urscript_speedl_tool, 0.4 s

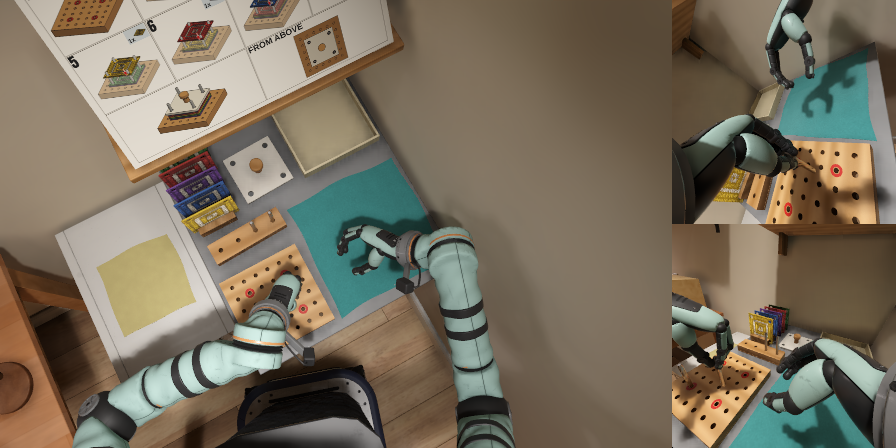R 36 1011 164, -53 77 -36, -56 0 83, 30, tips 13 18 105, 18 60 105, 4 61 105. L -71 1032 102, 0 100 0, -24 0 -97, 0, tips 13 -34 105, 21 -46 106, 5 -42 105. Base. Camera 1147, 1 97 22, 100 -1 0

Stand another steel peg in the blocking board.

speedl(in_tool([0.000, 0.000, 0.000, 0.00, 0.00, 0.00]), a=5) # right
rq_move(159) # right
set_thumb([0.000, 0.000, 0.000]) # right
set_index([0.000, 0.000, 0.000]) # right
set_middle([0.000, 0.000, 0.000]) # right
speedl(in_tool([0.049, 0.030, 0.001, 0.00, 0.00, 0.00]), a=5) # left
rq_move(255) # left
set_thumb([0.000, 0.000, 0.000]) # left
set_index([0.000, 0.000, 0.000]) # left
set_middle([0.000, 0.000, 0.000]) # left
set_base([0.000, 0.000, 0.000])
